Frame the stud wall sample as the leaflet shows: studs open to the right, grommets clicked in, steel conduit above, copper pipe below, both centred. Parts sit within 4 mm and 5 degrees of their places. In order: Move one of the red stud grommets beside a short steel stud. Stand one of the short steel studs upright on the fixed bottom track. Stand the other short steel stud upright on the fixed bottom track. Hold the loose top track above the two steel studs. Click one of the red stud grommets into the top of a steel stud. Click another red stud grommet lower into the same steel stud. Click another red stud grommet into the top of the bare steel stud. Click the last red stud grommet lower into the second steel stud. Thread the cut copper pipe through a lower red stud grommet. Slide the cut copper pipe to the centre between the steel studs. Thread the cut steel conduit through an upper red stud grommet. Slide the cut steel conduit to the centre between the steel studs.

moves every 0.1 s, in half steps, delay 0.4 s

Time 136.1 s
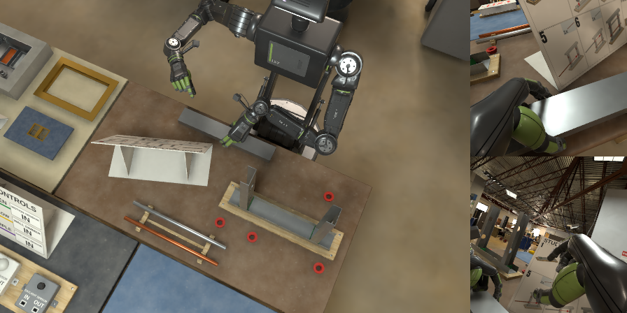C569 R460877465540558429497424436035t515512625i515581626m506544574r490540566l478539559e477883576 L493921440458588522546500589068t515496625i524413625m506413626r490460566l479461559e592893415

Lt500489500i500508500m500509499r500500498l500500498
Lt501481499i499512500m500513499r500500497
Lt501480499l501500497
Lt501478498i499511499m500513498r500500497
Lr500500497l501499498
Ll501500498
Lr500500497l500500498
hold
Lr500499497l500500498
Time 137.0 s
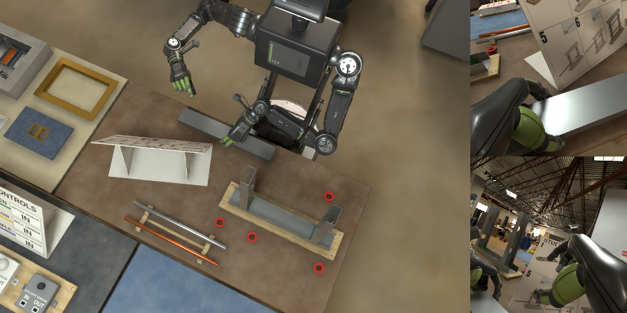C569 R460877465540558429497424436035t515512625i515581626m506544574r490540566l478539559e477883576 L492921440458588522546500589064t515493625i524415626m507415625r490460563l479461556e592893415

hold
hold
Lt501479498r499499498l500499499
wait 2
L503486501r500499499l500499499
L504472500
L506450495
L513432486e495474478
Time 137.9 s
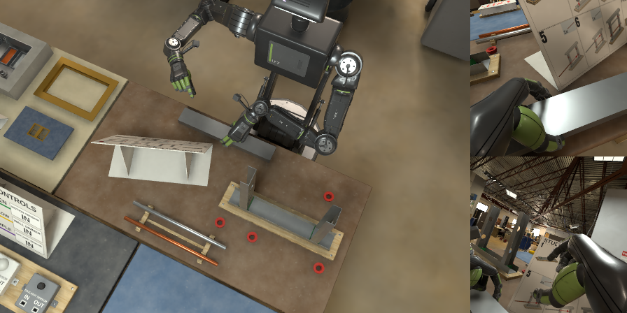C569 R460877465540558429497424436035t515512625i515581626m506544574r490540566l478539559e477883576 L492921440458588522546500589063t515493625i524415625m507415625r490459557l479460552e592893415

L527422468499500503500e510464466
L537420454497500504500e527462461
L544422446496500502500e535460462
L546422445496500502500e537458463
L546422445496500502500e541456466
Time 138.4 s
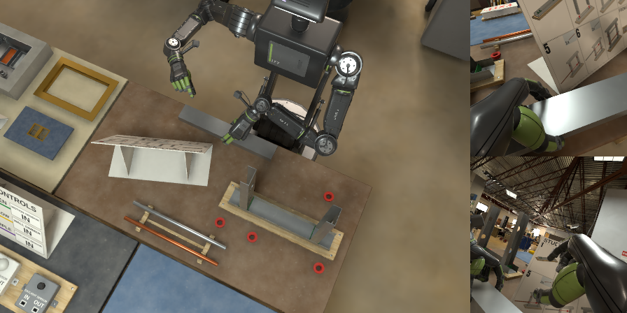C569 R460877465540558429497424436035t515512625i515581626m506544574r490540566l478539559e478883576 L494910438458588522546500589063t515493625i524415625m507415625r490458556l478459551e593888410

L545420443496500502500e542454467
L543422444496500502500e543450469
L546424445496500502500t503478498m499512498r500499500l500499500
L546420445496500502500
L546420445496500502500
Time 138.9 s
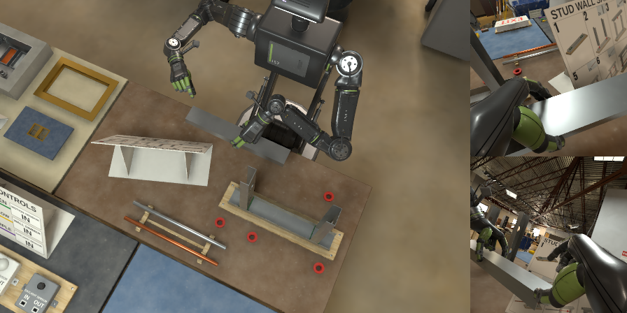C569 R460877465540558429497424436035t515512625i515581626m506544574r490540566l478539559e478883576 L505892424456588519546503589063t514493625i524415625m507415625r490458556l478459551e601879402

L546422445
L546422445496500502500
L546422445
L546422445496500502500
L546422445496500502500
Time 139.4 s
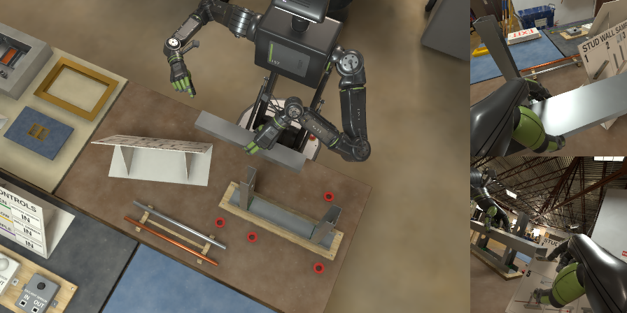C569 R460877465540558429497424436035t515512625i515581626m506544574r490540566l478539559e478883576 L516871408455588517546507589063t515494625i523415625m506415625r490457556l478458551e614866396

L546422445496500502500
L545420443496500502500
L545420443497498504500e527460500
L545426443497498504500e521462501
L542430441495500503500e516468501
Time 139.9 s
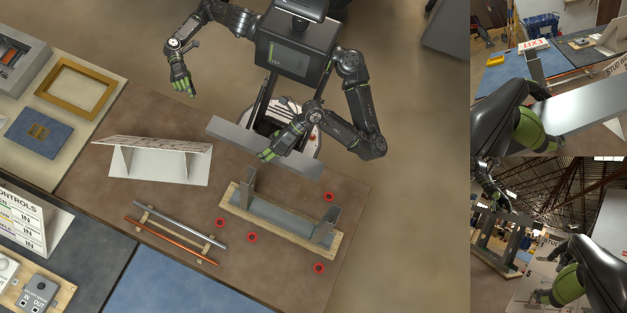C569 R460877465540558429497424436035t515512625i515581626m506544574r490540566l478539559e478883576 L528851392454587514546510588063t515494625i523415625m506415625r490457556l478458551e625855394

L537438432
L532450423496500502500
L529462416495500503500
L526470410
L519486423496500502500
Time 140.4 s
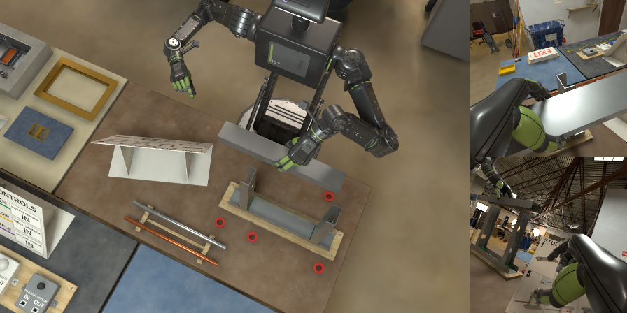C569 R460877464539558429497424436035t515512625i515581626m506544574r490540566l478539559e477883576 L540831375452587511545514588063t515494625i523415625m506416625r490457556l478458551e631845394

L513502442497500504500
L508514471
L504516494498498501500
L502508504
L502500504
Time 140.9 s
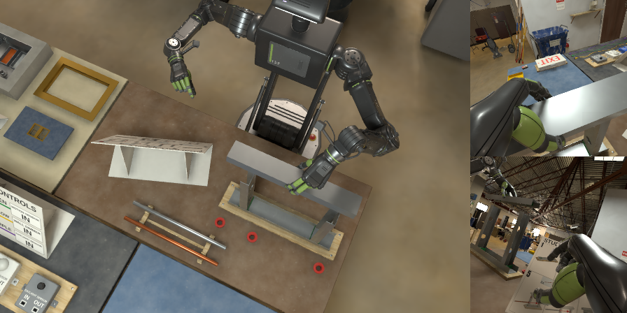C569 R460877464539558429497424436035t515512625i515581626m506544574r490540566l478539559e477883576 L547823352451586509546517587063t515494625i523415625m506416625r490457556l478458551e629840393

Lt501478498
L501496502
hold
hold
hold
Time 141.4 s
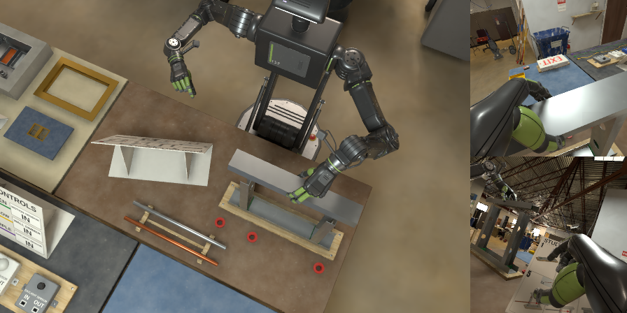C569 R460877464539558429497424436035t515512625i515581626m506544574r490540566l478539559e478883576 L547826347450586508545518588063t515494625i523415625m506416625r490457556l478458551e630843394

L502494504
hold
L502494504
hold
hold
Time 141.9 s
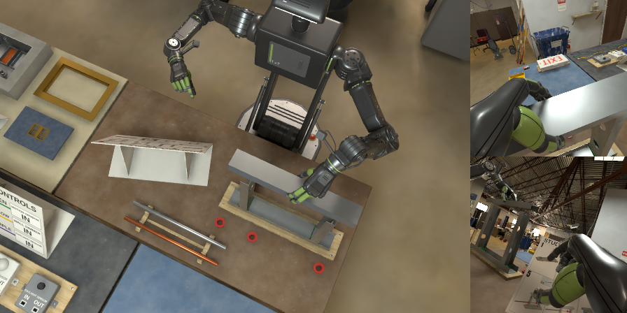C569 R460877464539558429497424436035t515512625i515581626m506544574r490540566l478539559e478883576 L547827347450586508545518588063t515494625i523415625m506416625r490457556l478458551e630843394

L501498502
L500502500499500498500
L499504498498500496500
L499504498
L501508502
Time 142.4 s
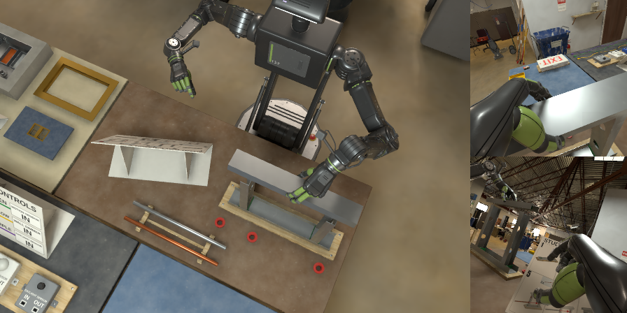C569 R460877464539558429497424436035t515512625i515581626m506544574r490540566l478539559e478883576 L547827348450586508545518588063t515494625i523415625m506416625r490457556l478458551e630843393

L502512504
L504510503500500500500
L503508501
L501502497
L497498495
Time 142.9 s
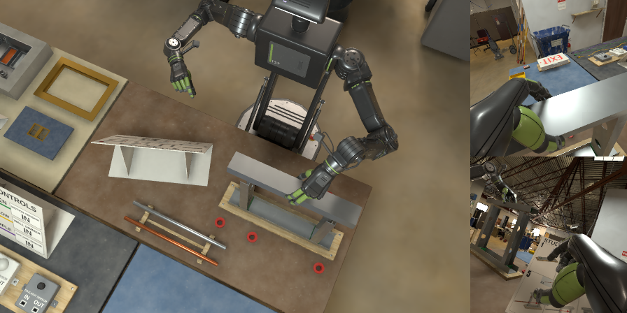C569 R460877464539558429497424436035t515512625i515581626m506544574r490540566l478539559e478883576 L547830347451587508545518587063t515494625i523415625m506416625r490457556l478458551e630844394

L496494493
L496494493
L499494494502500499500
L501496497505500497500
L499496498509500495500
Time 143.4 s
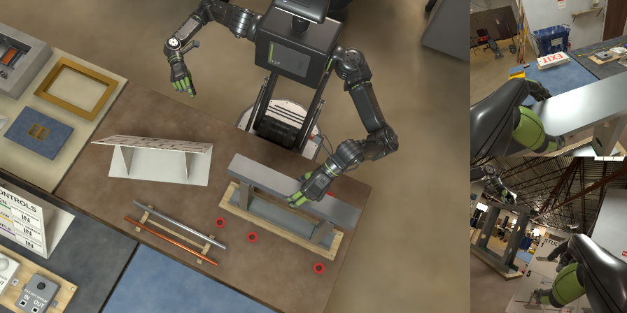C569 R460877464539558429497424436035t515512625i515581626m506544574r490540566l478539559e478883576 L546832346451587508545518587063t515494625i523415625m506416625r490457556l478458551e630845394

L499500498512500494500
L499502498514500493500
L502504499512500494500
L503504501509500495500
L504504503505498497500
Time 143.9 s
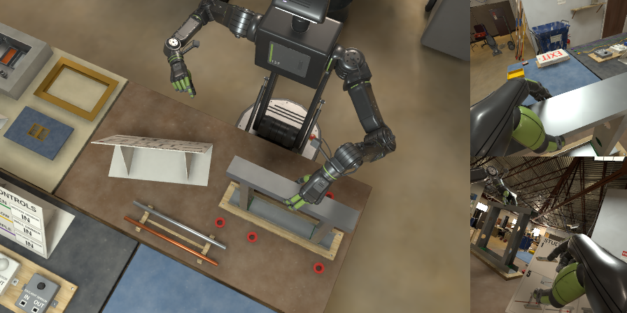C569 R460877464539558429497424436035t515512625i515581626m506544574r490540566l478539559e478883576 L545833344454588512546511588063t515494624i523416625m506416625r490457556l478458551e626843393

hold
hold
hold
hold
L503498501
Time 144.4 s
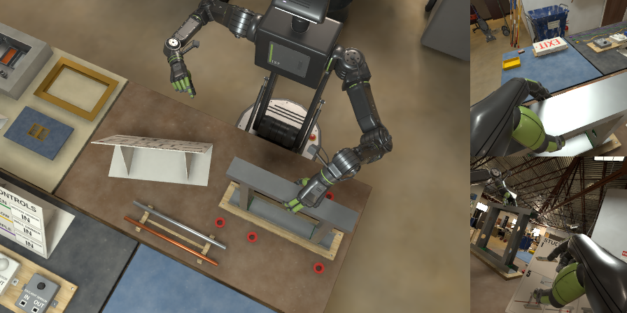C569 R460877464539558429497424436035t515512625i515581626m506544574r490540566l478539559e478883576 L545835344458588520546501589063t514494624i523415625m506415625r490457556l478458551e624842392

L503500501502500499500
L501504502
L502508504
L502512504
L504510503500500500500
L504506503
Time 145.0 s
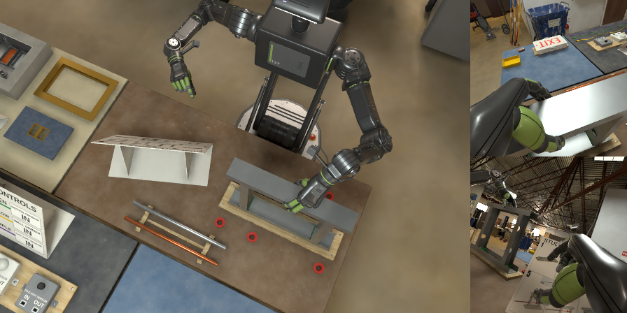C569 R460877464539558429497424436035t515512625i515581626m506544574r490540566l478539559e478883576 L545836344458588521545500589063t514494624i523416625m506415625r490457556l478458551e624842392

L502500504
L501500502
hold
hold
hold
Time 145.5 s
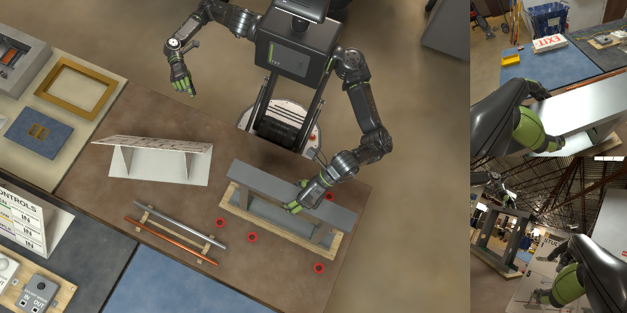C569 R460877465539558429497424436035t515512625i515581626m506544574r490540566l478539559e478883576 L545839344458588521546500589063t515494624i523415625m506415625r490457556l478458551e625844392

L502502504t501484499i500508500m500509499
Lt500494500i500503500m500503500
Lt500501500i500499500m500499500
Lt500503500i500497500m500497500
Lt500505500i500495500m500495500
Lt500511500i500487500m500488500r500502503l501502503
Lt500508500i500489500r500503504l500501503
Lt500504500i500494500m500493500r500501505l500501504
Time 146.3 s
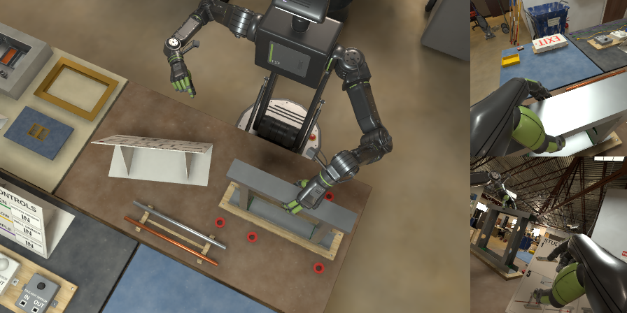C569 R460877464539558429497424436035t515512625i515581626m506544574r490540566l478539559e477883576 L545839344458589521546500589066t515495624i524414625m506414625r490457556l478458551e625844392

Lm500499500r500501503l500501502
Ll501502504
Lr500500503
Lr500500503l501501504
Lr500500504l500500502
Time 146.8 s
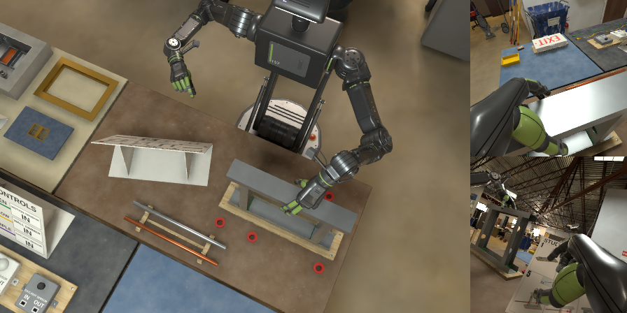C569 R460877465539558429497424436035t515512625i515581626m506544574r490540566l478539559e477883576 L545840344459589521546500589087t515504625i524402625m506402626r490459561l478460555e625844392

Lr500500505
Lr500500505
hold
L502500499
hold
hold
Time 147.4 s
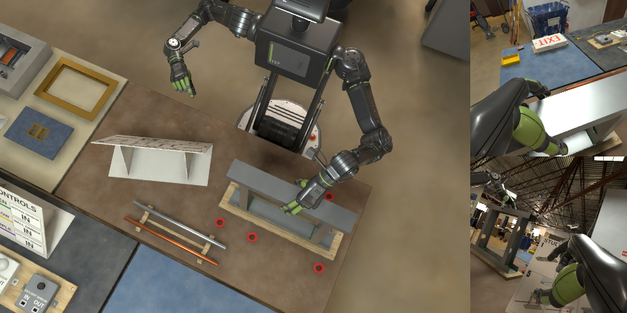C569 R460877465539558429497424436035t515512625i515581626m506544574r490540566l478539559e477883576 L545840344459589521546500589087t515504625i524402625m506402626r490460566l478461559e625844392

Lr499500500
Lr500500499
L503494501r500500499
L503486501r500500498
L501472502r500500498
L502458504
L502456504
L501466502
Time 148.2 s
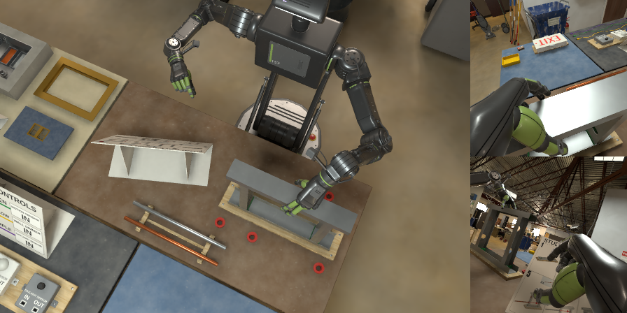C569 R460877464539558429497424436035t515512625i515581626m506544574r490540566l478539559e477883576 L545839344459589521546500589087t515504625i524402625m506402626r490460568l478461559e625844392

L503480501
L503492501
L503496501500500500500
hold
hold
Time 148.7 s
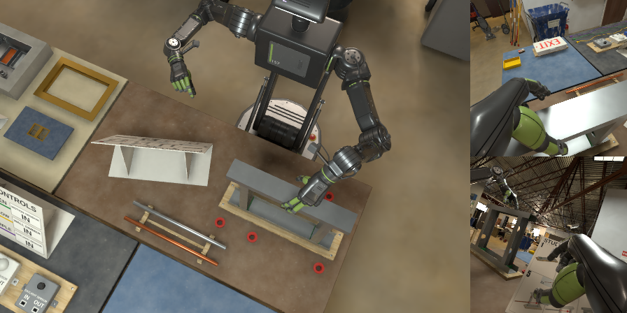C569 R460877465539558429497424436035t515512625i515581626m506544574r490540566l478539559e477883576 L545830344459589521546500589087t515504625i524402625m506402626r490460566l478461559e622838391

Lm500501500
Lt500502500i497498500m499514498
Lt500505499i494495499m499540482
Lt500507499i493493499m499548464
Lt500507499i494494499m501537453
Li498497499m500517466
Li498499500m501505484
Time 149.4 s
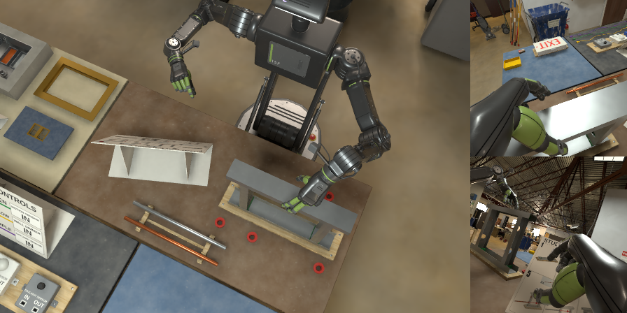C569 R460877465539558429497424436035t515512625i515581626m506544574r490540566l478539559e477883576 L545830344459589521546500589086t515504625i523402625m506405625r490460566l478461559e621838391

Lm500501495
hold
hold
hold
L509496509499502503500
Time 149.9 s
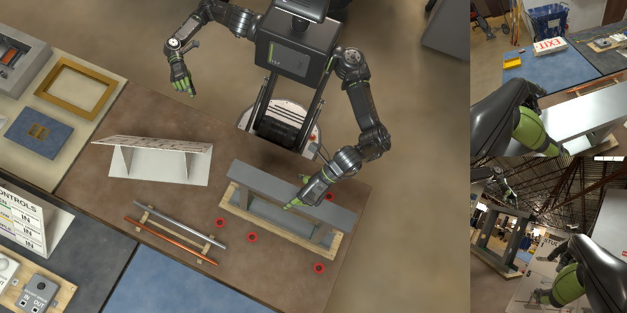C569 R460877464539558429497424436035t515512625i515581626m506544574r490540566l478539559e477883576 L545830344459589521546500589071t515512623i516396624m506456576r490460566l478461559e621838391

L521494519498506505500t500489502i500510502
L538492535497510511500t500483502i500518502e554520513
L553488547495514516500t500484501
L568488558493516522500t500488500i500512500
L573492564494518523500t500496500i500504500
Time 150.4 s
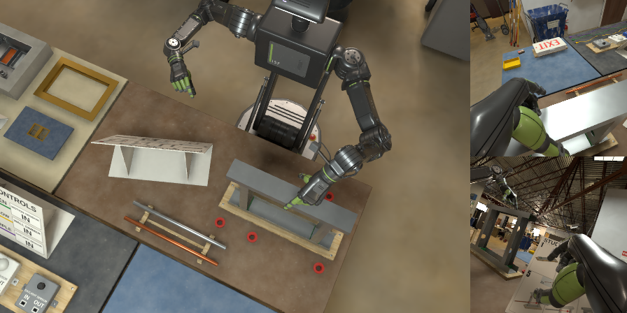C569 R460877464540558429497424436035t515512625i515581626m506544574r490540566l478539559e477883576 L546830345458588521547501588072t515512623i515394624m506456574r490460566l478461559e622838392

L570506558495518521500t500495500i500504500
L563522549497514517500t500493500i500504500r500500499
L554544535501508511500t500497500i500502500
L546560524503504505500t500494500i500507500m500500499
L539576516504500500500t500501500i500499500m501500500
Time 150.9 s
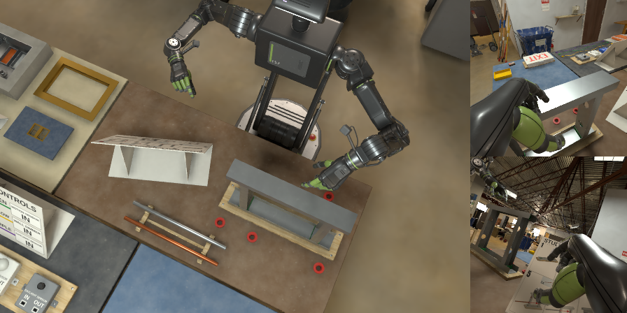C569 R460877465540558429497424436035t515512625i515581626m506544574r490540566l478539559e477883576 L562827359446581523557515581043t515493625i515414626m506456574r490460566l478461559e641847398

L536590509507496496500i500499500
L534596505507496496500
L531594504508496498500e552484559
L529590503508494498500e544472552
L529586503507494496500e526496538
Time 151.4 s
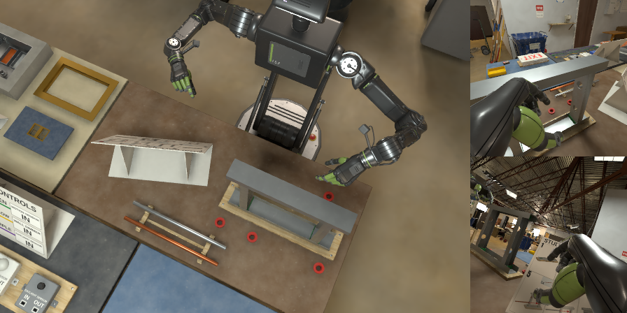C569 R460877465539558429497424436035t515512625i515581626m506544574r490540566l478539559e477883576 L576843366441577526558518579035t515488625i515419626m506456574r490460566l478461559e662855413

L529588503507496496500
L530592502507494496500
L534596501507494496500
L535596502505494497500
L533594503504494495500
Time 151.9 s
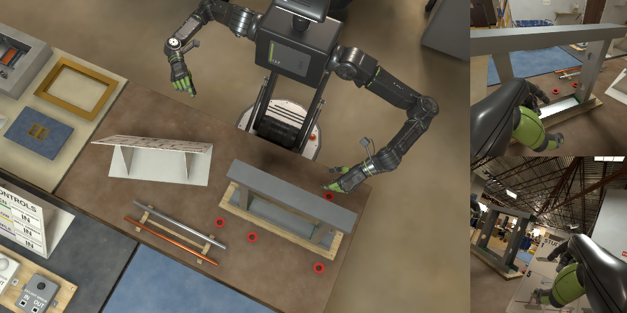C569 R460877465539558429497424436035t515512625i515581626m506544574r490540566l478539559e478883576 L586871367442576528554511584038t515490625i515417626m507456574r490460566l478461559e675855429

L533594503506494495500e499534530
L530586502507494496500e498528523
L528576502505496497500e497526520
L520554499504496498500
L512534501
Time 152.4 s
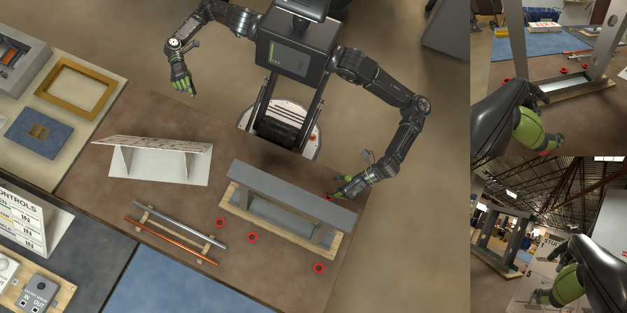C569 R460877465539558429497424436035t515512625i515581626m506544574r490540566l478539559e478883576 L595896368442577528549505587038t515490625i515417626m507456574r490460566l478461559e675867437

L504518500
hold
hold
hold
hold
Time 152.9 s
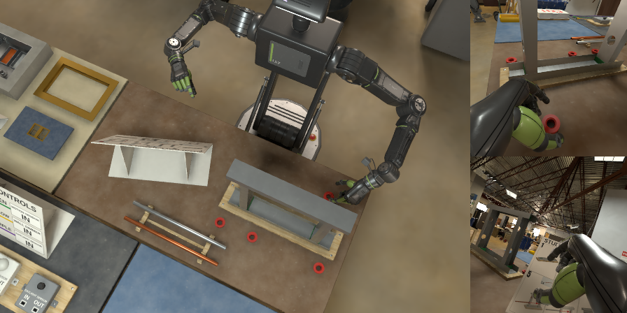C569 R460877465539558429497424436035t515512625i515581626m506544574r490540566l478539559e478883576 L601912369442576529546501589038t515490625i515417626m507456574r490460566l478461559e674874442

hold
L497498499
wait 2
L496508497502500499500
L494518496
L490530494501498497500
L489538492
L493538495501498497500
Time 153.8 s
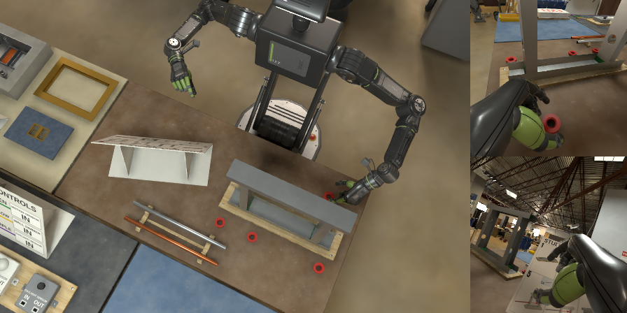C569 R460877465539558429497424436035t515512625i515581626m506544574r490540566l478539559e478883576 L600912369443576529546500589038t515490625i515417626m507456574r490460566l478461559e674874442

L496532497
L497522499
L497514499
L499504498
hold
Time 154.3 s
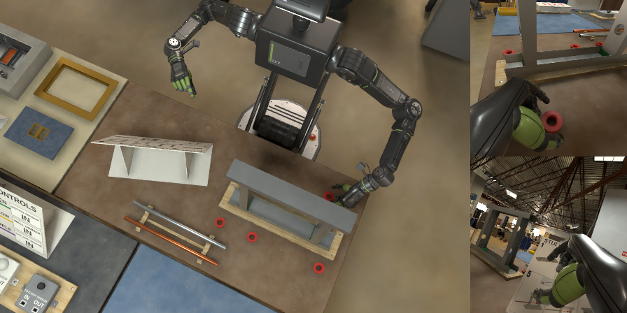C569 R460877465539558429497424436035t515512625i515581626m506544574r490540566l478539559e478883576 L598921367444577530545498589038t515490625i515417626m507456574r490460566l478461559e671877440

Lt500495500i500505500
hold
hold
Lt500496500i500505500
Li500505500
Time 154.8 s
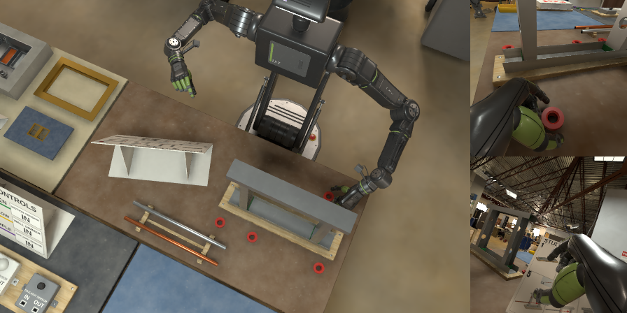C569 R460877465539558429497424436035t515512625i515581626m506544574r490540566l478539559e478883576 L598924367444577530545498589038t515489625i515417626m507456574r490460566l478461559e670879440

Lt500496500i500505500
Lt500496500i500506500
Lt500496500i500506500
Lt500499500i500502500
Lt501495499i501505499m499500499
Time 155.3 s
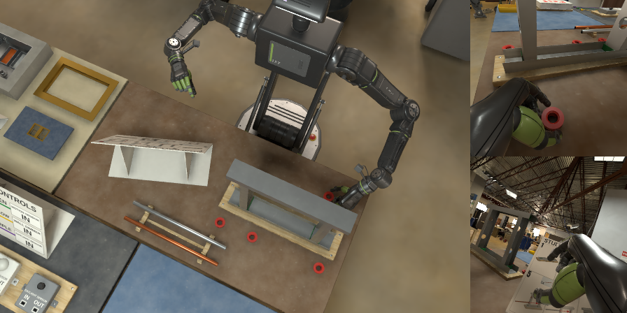C569 R460877465539558429497424436035t515512625i515581626m506544574r490540566l478539559e478883576 L598924367444577530545498589027t515483625i515426626m507456574r490460566l478461559e670879440

Lt501490498i501509498m500500497r500500497l501499498
Lt501487497i501511497
Lt501488498m500500497r500500497l501499497
Lt500487498i501512497m500500497r500500497
Lt500488498m500500497l500500498
Lm500500497r500500497l500500498
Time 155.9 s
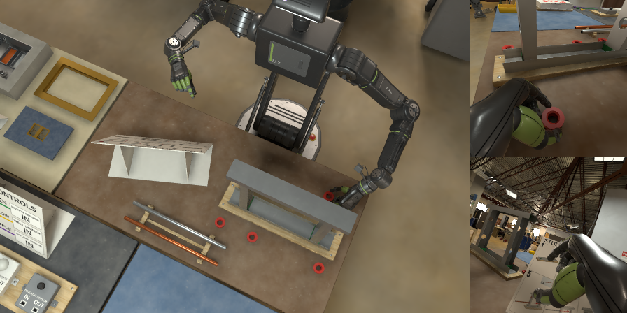C569 R460877465539558429497424436035t515512625i515581626m506544574r490540566l478539559e478883576 L598924367444577530545498589023t515481624i515429626m506456572r490460564l479461558e670879440

hold
Lt501488498m500500497r500499497l500499498
Rt516507500i501510499m500500505r500500501
Rt543530493i503531494m498510532r499500517l501499506
Rt554553477i506548483m497554551r496526548l497508530 Lm500500497r500499498l500499498
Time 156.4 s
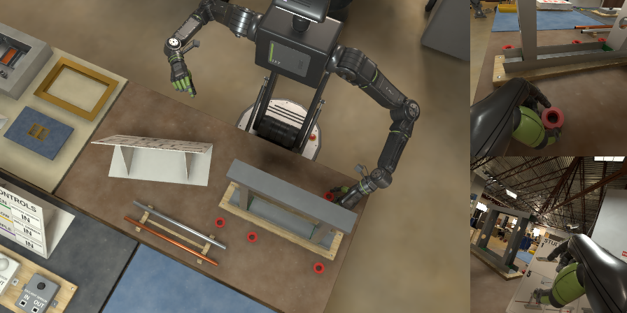C569 R460877465539558429497424436035t515512625i515581626m506544574r490540566l478539559e478883576 L598924367444577530545498589023t515480624i515429625m507456568r490460560l479460554e670879440

Rt538569460i509545479m498598530r492578547l487541544
Rt500567455i509530480m500599496r493598518l478575525
Rt487544469i506515487r496577489l482574498 Lm500499499r500499499
Ri503507493l491544484
Rt494507495i501505495m500506494r500510491l500517488
R499498498t496502499r500507493l502506494 L500498500
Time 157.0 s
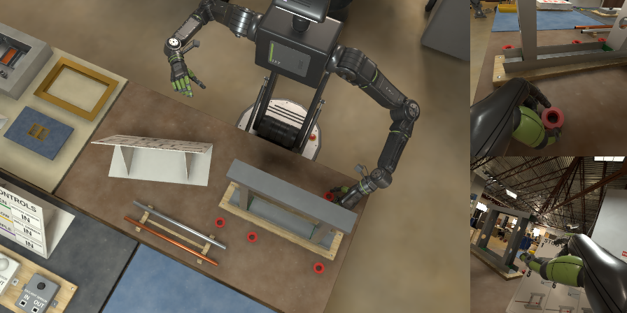C569 R460877465539558429497424436037t575571597i522632608m503614626r485585621l471558599e478883576 L598924367444577530545498589023t515480624i514429625m507456563r490459557l478458552e670879440

R495494491501500497500 L500488500
R489488479503498496500t497501500 L498474501
R479480459506496490500t494502500l500499501 L493458499504498503500
R470472441509494487500t496502500l500499501 L484450499510496506500
R465462426510492484500t501500500l499502497e400448445 L470450498517494511500
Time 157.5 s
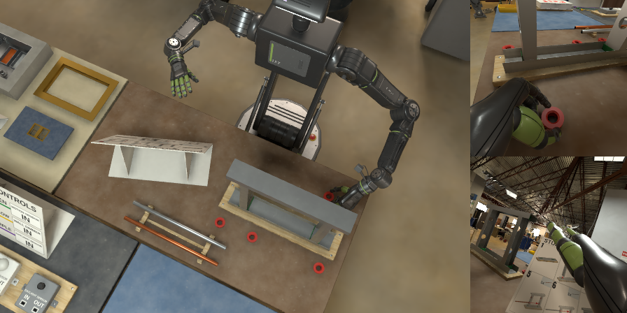C569 R460877465539558429497424436030t558603574i527643597m504653602r483642601l459622586e477883576 L598924367444577530545498589023t515480624i514429625m507455563r490458556l478458551e670879441

R462456416511492481500e398436433 L459458494522490516500
R466458421511494481500t501499500e414436432 L457466495523490518500
R471462430510496484500 L460472496523490518500
R479462437509498487500t501500500l500503496 L462474497522490516500
R485460440508502485500t501500500 L463472499519490515500
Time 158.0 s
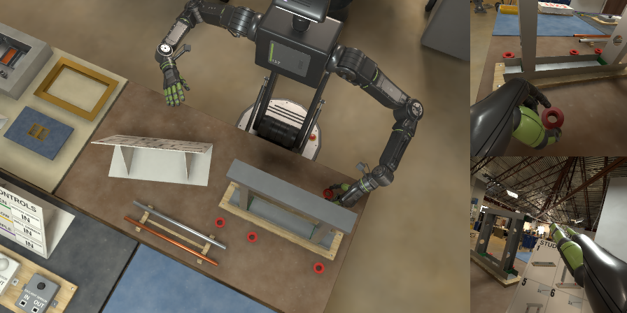C569 R455871452549558435493428431029t554605574i527644597m504654602r483645597l461619590e459875567 L594913367439572533542494590023t515480624i514429625m507455563r490458556l478458551e671875438

R489458443508504485500e475494443 L463472499519490515500
R497452437510508484500e482510438 L461470498523490518500
R507444427511514481500t501500500 L456466498525488519500
R515438425511520478500 L452464498528486519500
R524434427511524478500t499500500 L449464497529486521500
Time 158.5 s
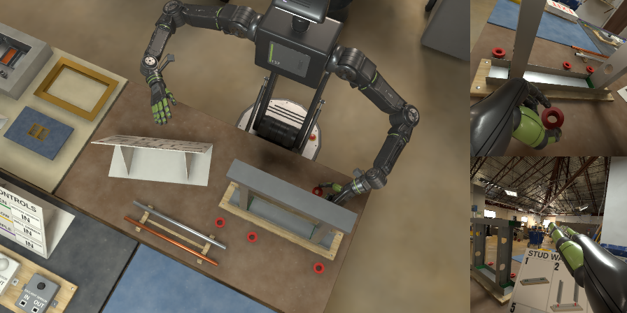C569 R447859432561556443484439423030t556604574i527644597m504654602r483645597l461621588e440860546 L581904366425552540535480592023t515480624i514429625m507455563r490458556l478458551e667877432

R530434431511524478500t497501500 L450466499526488520500
R533438436510524479500 L454466499523488519500
R537444436507524478500t496501500 L453464500526488520500
R544454437506524477500t501500500 L451464500526488520500
R553466437503522476500 L448464500526486520500
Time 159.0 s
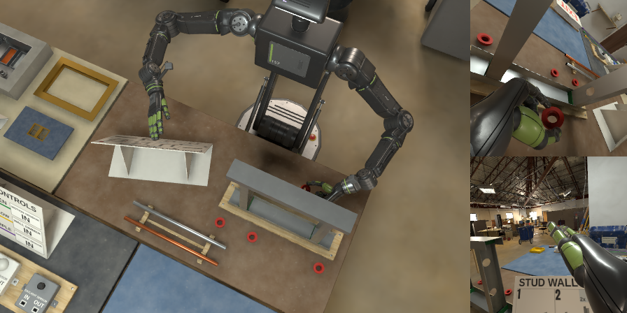C569 R449844412561551439461453421030t557603574i527644597m504654602r483645597l461621588e434853530 L567894365412527540529463588023t515480624i514429625m507455563r490458556l478458551e661881428

R559480440498520474500 L450464499528486519500
R568494445494520471500 L448464500528486519500
R575508448492518471500 L447464502526486520500
R580516450489518470500 L447464502527488522500
R581520452488518468500 L448462500529488521500
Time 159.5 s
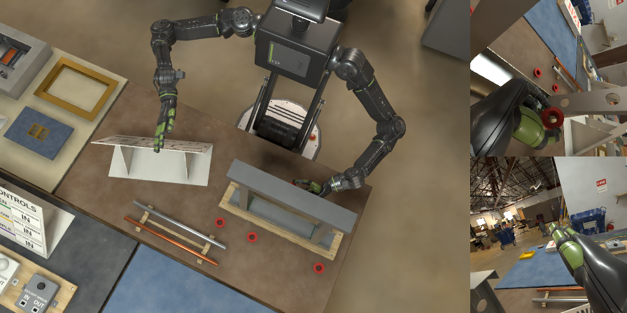C569 R458832395558543431438468428030t555604574i527644597m504654602r483645597l461621588e433850515 L554884364406503534528449581023t515480624i514429625m507455563r490458556l478458551e655884425

R581520452488518468500 L449464501527488518500
R584520453489518470500 L449470506522488516500
R580518455488516472500 L453476508515492512500t499488498r499499500
R575516457490512476500e593550437 L463484510507496505500
R565512465494510483500e571526450 L478492509
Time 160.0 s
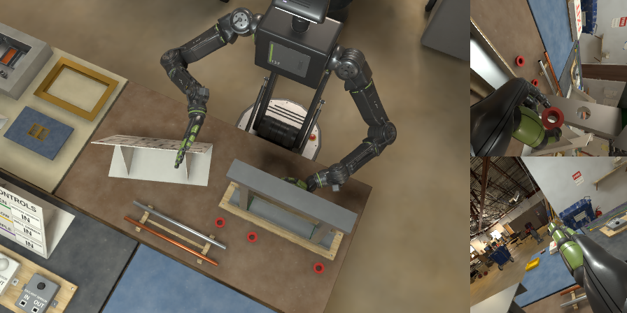C569 R478834380554521419420483442030t556604574i527644597m504654602r483645597l461621588e444868492 L539874363405476519530434569023t515480624i514429625m507455563r490458556l478458551e647888421

R556506474495506491500e545506461 L490498507
R542500481 Lt502488498
R526496489
R513498495 L499496503
hold
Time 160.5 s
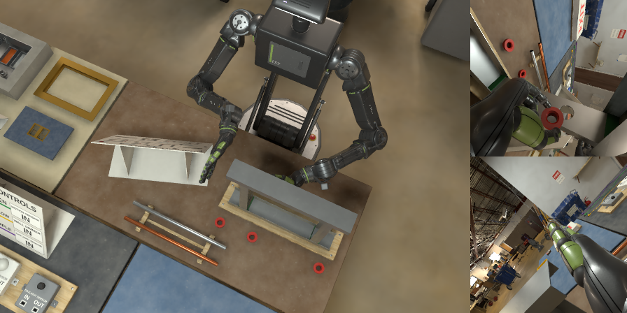C569 R499839367546502411411499454030t556604574i527644597m504654602r483645597l461621588e468884473 L528868364406466510532429563023t513480624i514429625m507455563r490457556l478458551e639890418

hold
hold
hold
hold
R499496507 L498498505
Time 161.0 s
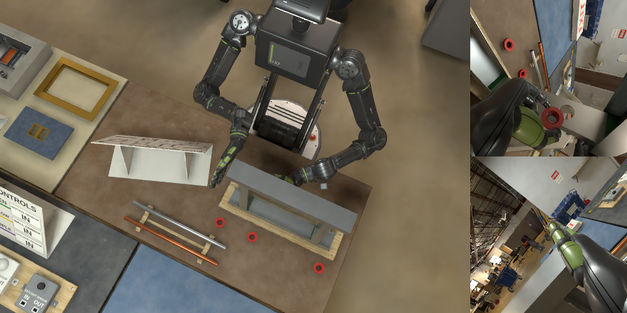C569 R506839363545500411411500455030t556604574i527644597m504654602r483645597l461621588e473884468 L527868364406467510532429563023t514480624i514429625m507455563r490457556l478458551e638890418

L499498507
R498496505
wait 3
R502498504 L496496500
R504498503 L492494497501500502500
R505498502 L487494491
